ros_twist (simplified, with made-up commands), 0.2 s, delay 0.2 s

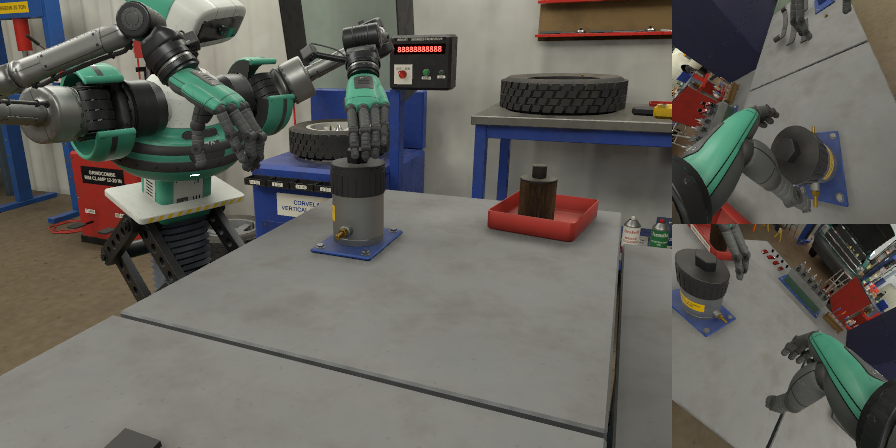R 532 -202 204, 1 1 -100, 85 52 1, 70, tips 15 4 125, 21 89 126, 4 90 125, -12 90 122, -28 91 108. L 527 79 179, -1 -2 -100, -73 68 -1, 96, tips 17 25 117, 21 -120 116, 3 -117 118, -13 -117 116, -28 -113 96. Base. Camera 1256 -670 369, -69 66 -30, 69 72 -2

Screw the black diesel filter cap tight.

right_twist: {linear: {x: 0.000, y: 0.000, z: 0.000}, angular: {x: 0.00, y: 0.00, z: 0.00}}
right_gripper: {position: 0.070}
right_thumb: {thumb_x: 0.000, thumb_y: 0.000, thumb_z: 0.000}
right_index: {index_x: 0.000, index_y: 0.000, index_z: 0.000}
right_middle: {middle_x: 0.000, middle_y: 0.000, middle_z: 0.000}
right_ring: {ring_x: 0.000, ring_y: 0.000, ring_z: 0.000}
right_little: {little_x: 0.000, little_y: 0.000, little_z: 0.000}
left_twist: {linear: {x: -0.054, y: 0.216, z: 0.067}, angular: {x: 0.04, y: 0.00, z: 0.56}}
left_gripper: {position: 0.096}
left_thumb: {thumb_x: 0.000, thumb_y: 0.000, thumb_z: 0.000}
left_index: {index_x: 0.000, index_y: 0.000, index_z: 0.000}
left_middle: {middle_x: 0.000, middle_y: 0.000, middle_z: 0.000}
left_ring: {ring_x: 0.000, ring_y: 0.000, ring_z: 0.000}
left_little: {little_x: 0.000, little_y: 0.000, little_z: 0.000}
cmd_vel: {linear: {x: 0.000, y: 0.000}, angular: {z: 0.00}}
